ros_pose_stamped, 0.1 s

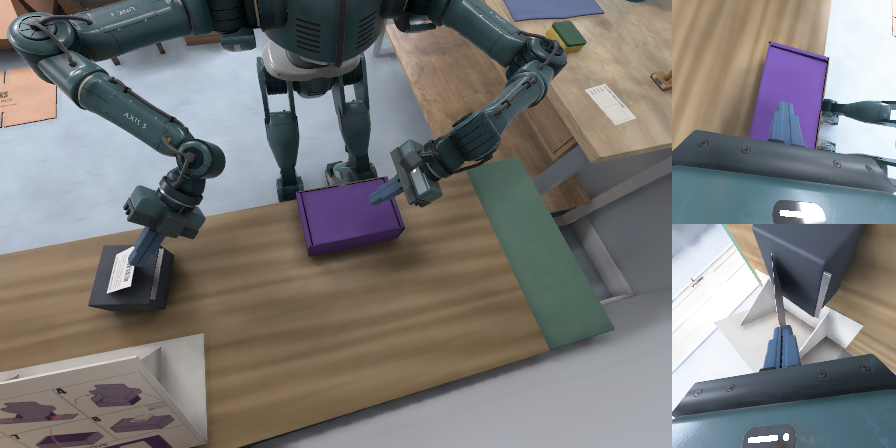R 519 -453 918, 54 -71 -46, 13 61 -78, 0. L 496 -4 920, -1 -61 -79, -100 1 1, 0. Base. Camera 742 -195 1463, -35 16 -92, 25 97 8
right_pose: {position: {x: 0.5193, y: -0.4528, z: 0.9181}, orientation: {x: -0.069, y: 0.852, z: -0.437, w: 0.280}}
right_gripper: {position: 0.0004}
left_pose: {position: {x: 0.4964, y: -0.0043, z: 0.9200}, orientation: {x: 0.667, y: -0.672, z: 0.226, w: 0.232}}
left_gripper: {position: 0.0000}
base: {forward: 0.0000, left: 0.0000, turn_left: 0.000}

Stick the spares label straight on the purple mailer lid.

right_pose: {position: {x: 0.5168, y: -0.4461, z: 0.9591}, orientation: {x: -0.135, y: 0.866, z: -0.399, w: 0.268}}
right_gripper: {position: 0.0000}
left_pose: {position: {x: 0.4963, y: -0.0043, z: 0.9200}, orientation: {x: 0.667, y: -0.672, z: 0.226, w: 0.232}}
